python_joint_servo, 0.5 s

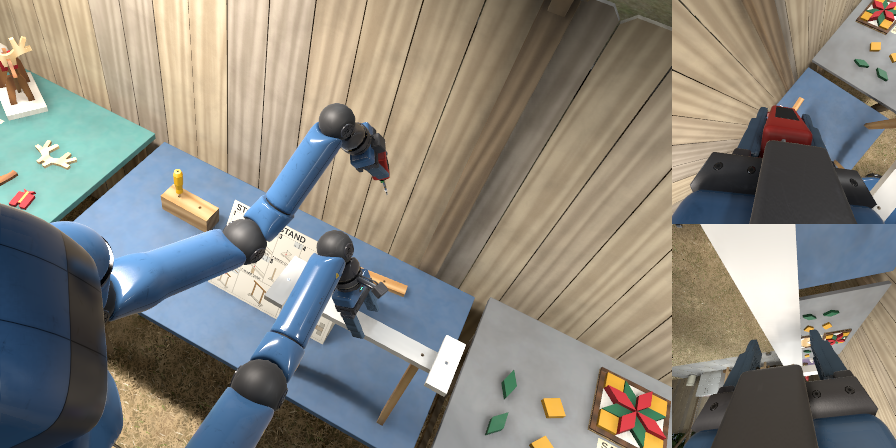R joints -43 65 38 -31 -104 -94, 633 155 443, 32 -38 -87, 76 65 0, 71. L joints 22 64 76 12 -100 -39, 762 438 639, 66 5 -75, -29 -91 -30, 46. Torso joints 831. Base. Camera 180 -330 1544, 35 53 -77, 91 -38 15
right.servo_j([-0.759, 1.141, 0.671, -0.537, -1.810, -1.648])
right.gripper.move(0.071)
left.servo_j([0.376, 1.116, 1.326, 0.204, -1.742, -0.680])
left.gripper.move(0.046)
torso.move(0.831)
base.move(0.000, 0.000, 0.000)

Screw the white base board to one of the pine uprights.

right.servo_j([-0.659, 1.086, 0.977, -0.580, -1.907, -1.783])
left.servo_j([0.375, 1.116, 1.331, 0.202, -1.745, -0.679])
left.gripper.move(0.036)
